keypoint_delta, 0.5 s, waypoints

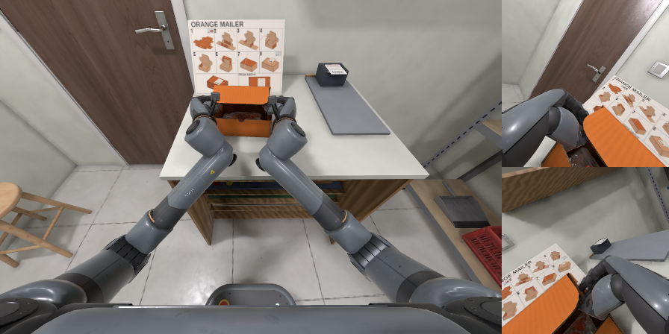R 60 303 526, -55 29 78, 80 -7 59, 9, tips 18 33 124, 25 61 126, 6 57 127, -13 51 120. L -116 304 538, 44 29 85, 88 6 -47, 2, tips 18 -39 123, 25 -60 126, 6 -55 125, -13 -54 120. Base. Head 0 50. Camera 1225, 0 77 64, 100 0 0

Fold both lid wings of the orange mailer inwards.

R503499475474504479521500516t499483500i501517496m500514498r499517501 L498502502499501499508502495t501488495i499511497m500505498r500500500 E499500
